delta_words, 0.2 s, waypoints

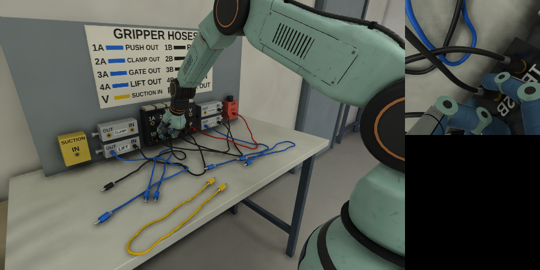R -146 354 846, -30 89 35, -57 -45 69, 32, tips 0 28 102, 19 10 147, -20 10 146. Base. Camera 413, 0 37 93, 100 1 0

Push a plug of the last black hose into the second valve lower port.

R right 0 close 29t500500499i483491498m514492499 B500500500
